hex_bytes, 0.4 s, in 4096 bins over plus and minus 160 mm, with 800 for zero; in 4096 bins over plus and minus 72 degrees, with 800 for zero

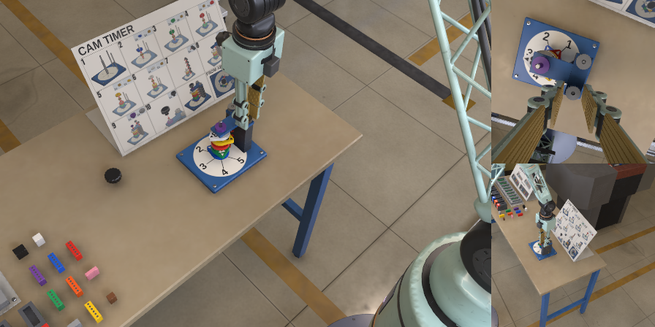R 50 911 824, 0 100 0, 60 0 80, 33. Camera 1860, 4 80 59, 100 -5 0

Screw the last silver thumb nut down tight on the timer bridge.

8007FE8007FF7FF520CFC
